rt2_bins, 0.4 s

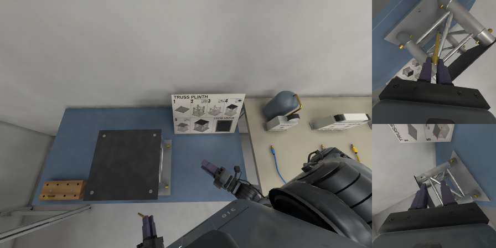R 204 -128 964, 89 38 -27, -33 11 -94, 34. L 131 209 942, 90 -14 -40, 42 46 78, 17. Base. Camera 209 -27 1631, 32 -18 -93, -49 -87 0

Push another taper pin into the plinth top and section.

0 128 128 128 128 128 128 164 124 58 139 181 116 133 226 128 128 128
